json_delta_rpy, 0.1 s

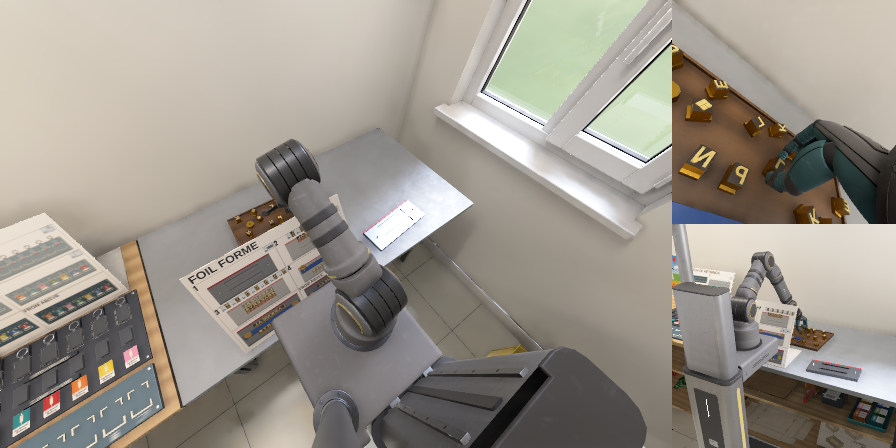R 551 -32 30, 0 0 -100, 95 -30 0, 10, tips 12 24 104, 13 56 105, 5 37 62. Base. Head -34 58. Camera -3 120 766, 44 -30 -84, -57 -82 0

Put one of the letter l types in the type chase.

{"arm": {"grip": 0.02, "thumb": {"thumb_x": 0.1, "thumb_y": 3.6, "thumb_z": 0.1}, "index": {"index_x": 0.1, "index_y": -2.8, "index_z": 0.1}}}
